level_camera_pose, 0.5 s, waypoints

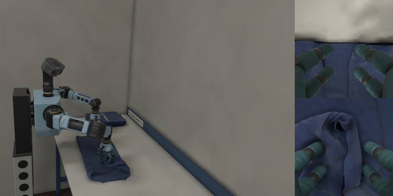R -208 920 1593, 0 100 0, -92 0 39, 52, tips 18 -34 131, 19 34 131, -19 34 131, -19 -34 131. L -364 870 2013, 0 100 0, 93 0 37, 28, tips 18 22 131, 19 -22 131, -19 -22 131, -19 22 131. Base. Camera 1750, 2 27 96, 100 -9 0
R448730648500600500408500539052t500500500i500500500m500500500r500500500 L409718753500600500593500537028t500500500i500500500m500500500r500500500 B500500500

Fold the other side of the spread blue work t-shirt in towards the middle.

R448730648500600500408500539041t500505500i500495500m500495500r500505500 L409718753500600500593500537029r500501500 B499500500
